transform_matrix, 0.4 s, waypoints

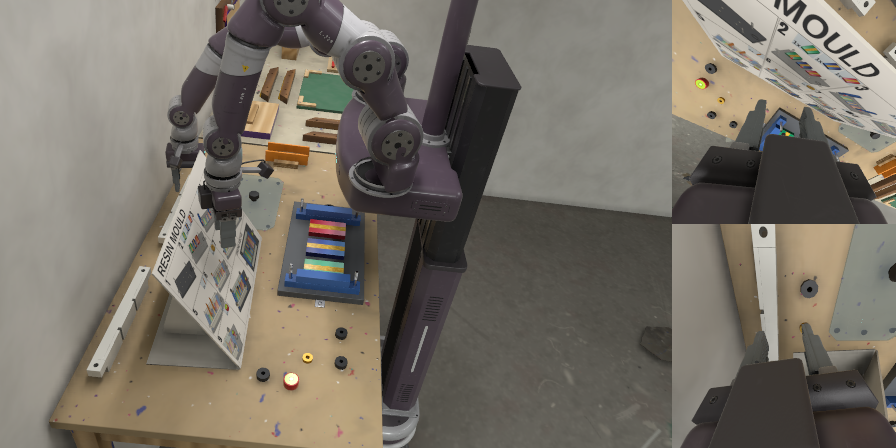R 539 -87 89, 0 -1 -100, -98 -19 0, 48. L 365 257 232, 1 -1 -100, 41 -91 1, 48. Base. Camera 178 1058 922, -3 -78 -62, -99 -4 11
right matrix: 0.187 -0.982 -0.003 0.539 -0.982 -0.187 -0.009 -0.087 0.009 0.005 -1.000 0.089; gripper: 0.048
left matrix: 0.912 0.409 0.007 0.365 0.409 -0.912 -0.007 0.257 0.003 0.009 -1.000 0.232; gripper: 0.048
base: 0.000 0.000 0.000

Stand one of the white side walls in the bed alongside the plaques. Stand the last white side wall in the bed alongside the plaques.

right matrix: -0.002 -1.000 0.001 0.556 -1.000 0.002 -0.010 -0.066 0.010 -0.001 -1.000 0.069
left matrix: 0.692 0.722 0.002 0.444 0.722 -0.692 -0.008 0.287 -0.005 0.007 -1.000 0.311
